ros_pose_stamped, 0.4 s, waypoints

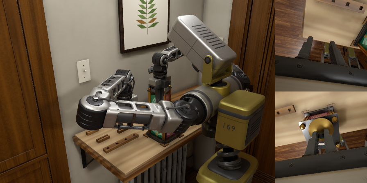R 346 -30 203, 1 0 -100, -6 -100 0, 15. L 320 230 186, 0 0 -100, -5 -100 0, 40. Base. Camera -369 841 702, 66 -66 -37, -71 -70 -2
right_pose: {position: {x: 0.3463, y: -0.0302, z: 0.2032}, orientation: {x: 1.000, y: -0.029, z: 0.003, w: 0.002}}
right_gripper: {position: 0.0150}
left_pose: {position: {x: 0.3198, y: 0.2304, z: 0.1860}, orientation: {x: -1.000, y: 0.027, z: -0.002, w: 0.001}}
left_gripper: {position: 0.0399}
base: {forward: 0.0000, left: 0.0000, turn_left: 0.000}

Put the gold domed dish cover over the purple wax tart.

right_pose: {position: {x: 0.3107, y: -0.0230, z: 0.1938}, orientation: {x: 1.000, y: -0.027, z: -0.001, w: -0.003}}
right_gripper: {position: 0.0109}
left_pose: {position: {x: 0.3204, y: 0.2304, z: 0.1860}, orientation: {x: -1.000, y: 0.027, z: -0.002, w: 0.001}}
base: {forward: -0.0005, left: -0.0001, turn_left: 0.000}
